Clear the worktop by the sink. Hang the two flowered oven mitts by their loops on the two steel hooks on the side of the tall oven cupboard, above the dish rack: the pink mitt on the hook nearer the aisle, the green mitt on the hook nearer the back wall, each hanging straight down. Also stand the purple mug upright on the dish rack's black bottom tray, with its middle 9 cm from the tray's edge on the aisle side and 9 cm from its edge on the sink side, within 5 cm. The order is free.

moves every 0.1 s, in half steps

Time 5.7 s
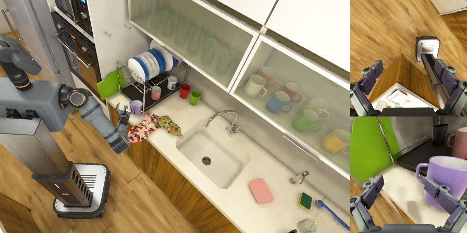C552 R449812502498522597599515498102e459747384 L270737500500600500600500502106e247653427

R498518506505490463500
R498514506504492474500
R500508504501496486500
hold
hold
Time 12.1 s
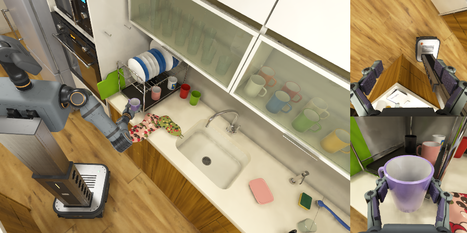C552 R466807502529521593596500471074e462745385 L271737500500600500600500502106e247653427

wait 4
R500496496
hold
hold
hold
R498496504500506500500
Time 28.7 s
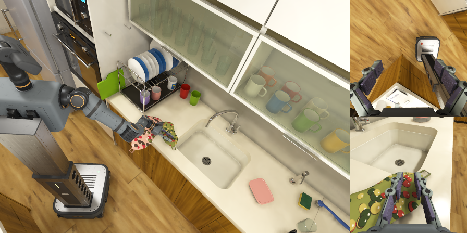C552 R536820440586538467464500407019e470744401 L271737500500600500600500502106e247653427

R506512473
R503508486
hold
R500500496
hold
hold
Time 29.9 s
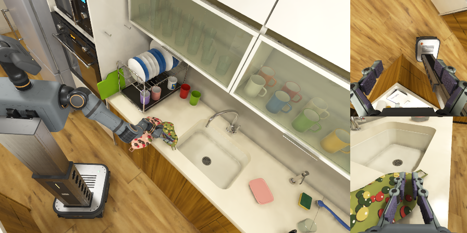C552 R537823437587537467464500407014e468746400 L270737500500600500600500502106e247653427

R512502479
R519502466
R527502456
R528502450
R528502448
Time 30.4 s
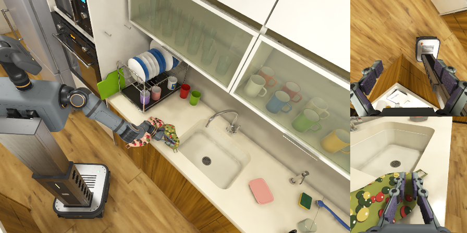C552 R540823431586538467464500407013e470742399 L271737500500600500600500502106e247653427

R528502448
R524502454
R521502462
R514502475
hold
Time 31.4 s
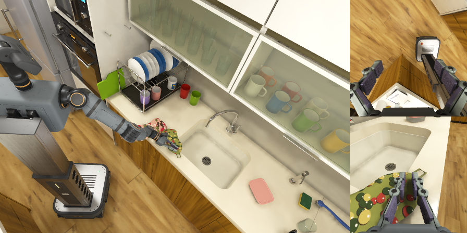C552 R545823422586538467464500407013e472738397 L270737500500600500600500502106e247653427

R501502458
R500502444
R501502432
R500502430
R501502440
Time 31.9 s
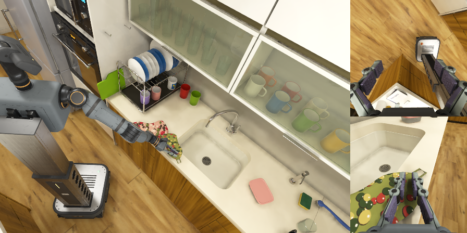C552 R545823412587537467464500407013e473734393 L270737500500600500600500502106e247653427

R500502452
R500502472
hold
hold
hold
R500492500
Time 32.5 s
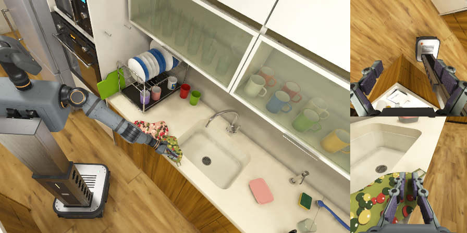C552 R545823406587537467464500407013e474731392 L270737500500600500600500502106e247653427

R498482506500500500511
R494472525
R488470545500498500527
R481476570
R478484582500496500526
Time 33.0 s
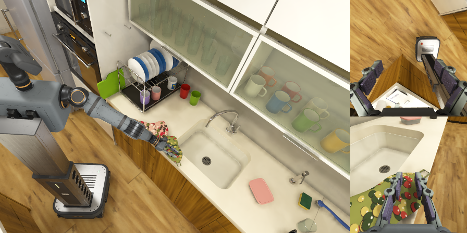C552 R544819412587538467465500406034e477727396 L271737500500600500600500502106e247653427

R478494582
R481502570500496500500
R488510547
R492512527
R497510512
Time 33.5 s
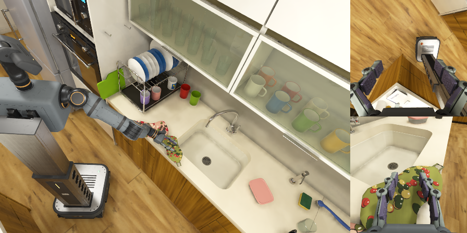C552 R541820425587538469466500406048e475734397 L271737500500600500600500502106e247653427

hold
R498500500
hold
hold
hold
hold
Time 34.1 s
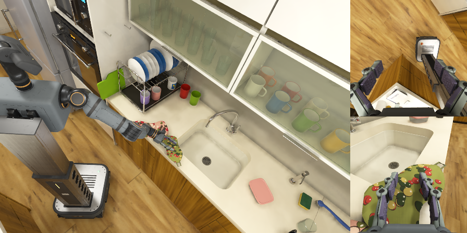C552 R541821426587538469467500406048e474735397 L271737500500600500600500502106e247653427

R498502496500498500500
R496506494500496500500
R491510493500492500500
R491510493502492498500
R491510491502492500500
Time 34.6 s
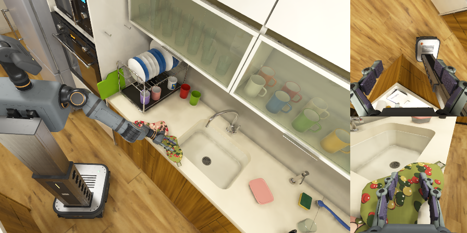C552 R540822426589537472470500405048e473736395 L271737500500600500600500502106e247653427

R493508492
R496504494
R500502494500500502500
R503502492500504502500
R507502483500508502500
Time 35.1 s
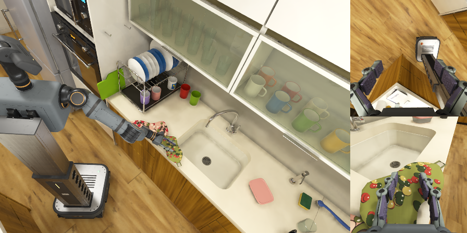C552 R540822425589537473471500404048e473736394 L271737500500600500600500502106e247653427

R512502475500512502500
R511502467500516500500
R507502463500520500500
R499502462502524500500
R489502463502526500500
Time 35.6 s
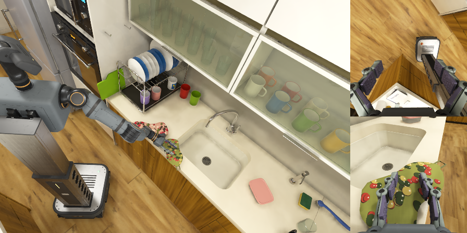C552 R541822419585537463460500408048e473736395 L271737500500600500600500502106e247653427

R483502463502526502500
R479502468500526502500
R482502471500522502500
R486502477500518500500
R491502485
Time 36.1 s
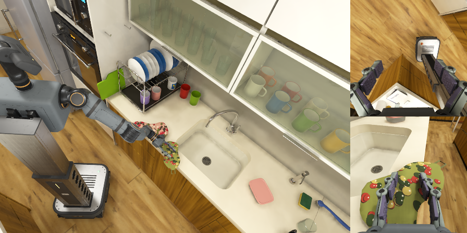C552 R538823414579537451447500415048e472737396 L270737500500600500600500502106e247653427

R495502490
hold
hold
R500492496
R500482496
R496468496504502498500
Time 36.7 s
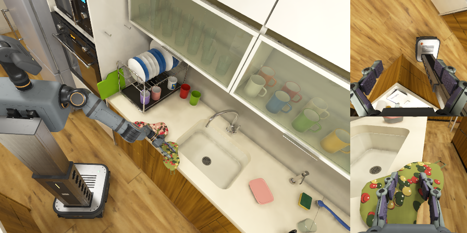C552 R537822413578537449445501416048e473736396 L271737500500600500600500502106e247653427

R486460495509502491503
R467462495517502483500
R455470491526502476505
R447480488534502471500
R449486486538502471500
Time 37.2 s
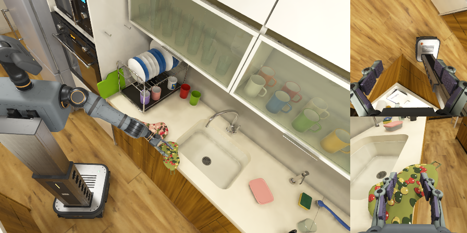C552 R532816412582534453446517418053e477727397 L271737500500600500600500502106e247653427

R453494486540502473500
R459500485542500475500
R467508485544500476500
R473512482544500476500
R476514480544500478500
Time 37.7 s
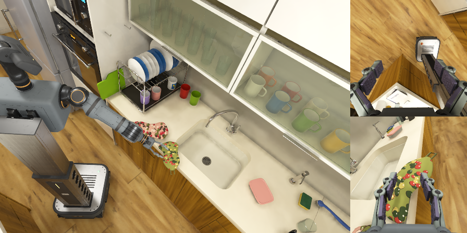C552 R524816410587531462452550428053e474728390 L271737500500600500600500502106e247653427

R480518479544500478500
R484518477547498480500
R490520477547496480500
R494522474547496482500
R498522474547496482500
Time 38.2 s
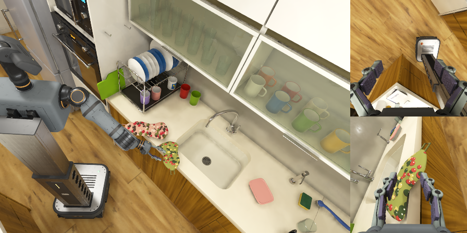C552 R521820406592528472461574445053e467734381 L271737500500600500600500502106e247653427

R500522474547494484500
R502520472547494486500
R504520470547492486500
R506518469547492488500
R508518469547492488500
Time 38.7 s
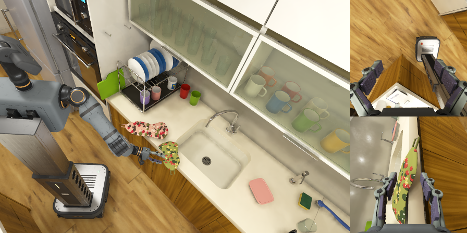C552 R521825400596524485473593474053e460737375 L271737500500600500600500502106e247653427

R514516473543492489500
R524514478537494485500
R535512485528496480500
R543508491518498478500
R550508494512500479500
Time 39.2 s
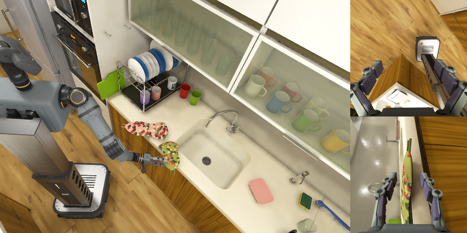C552 R527827396599515494485599497053e454744374 L270737500500600500600500502106e247653427

R554506496507500485500
R556504496
R548502496502500496500
R536500497
R520500498
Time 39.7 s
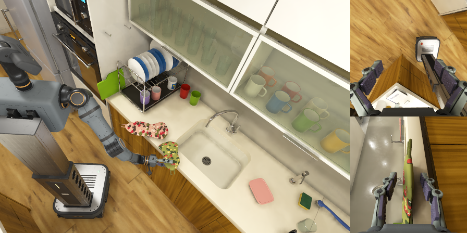C552 R536829395600508495492600500053e453750380 L271737500500600500600500502106e247653427

R510498499
hold
hold
hold
R498500498500500500479
hold
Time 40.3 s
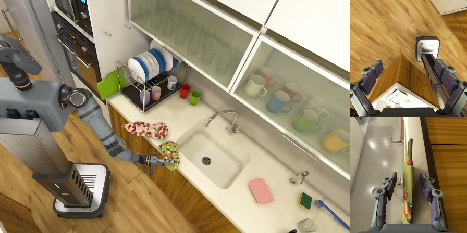C552 R538829395600508495492600500053e454750380 L271737500500600500600500502106e247653427

hold
hold
hold
hold
R500498498500500500468
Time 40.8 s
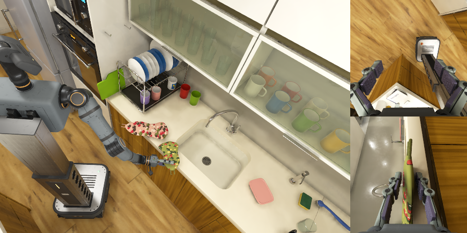C552 R538829395600508495492600500032e454750380 L271737500500600500600500502106e247653427

hold
hold
hold
hold
hold
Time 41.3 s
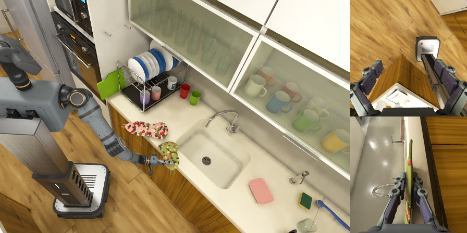C552 R538829395600507495493600500011e454750380 L270737500500600500600500502106e247653427

R502498500
R500488498
R500478498
R498460496
R498450496
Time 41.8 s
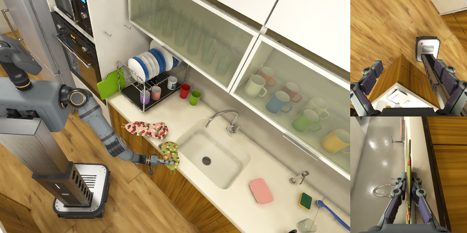C552 R538826395600508495492600500008e455747379 L271737500500600500600500502106e247653427

R498448496
R496458496
R496474498
hold
hold
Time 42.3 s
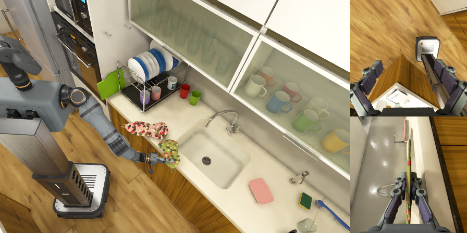C552 R537819395600508495492600500008e460739376 L271737500500600500600500502106e247653427

hold
R500498498
hold
R492494505500500498500
R479486520500496496500
R455476542495490492500
R431464566493486487500
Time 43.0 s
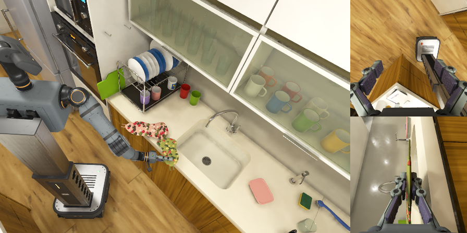C552 R535817397600506496494600499008e460738376 L271737500500600500600500502106e247653427

R410454583489482483500
R401448594486482481500
R397444596486480481500
R399440598488480481500
R399438596491480483500
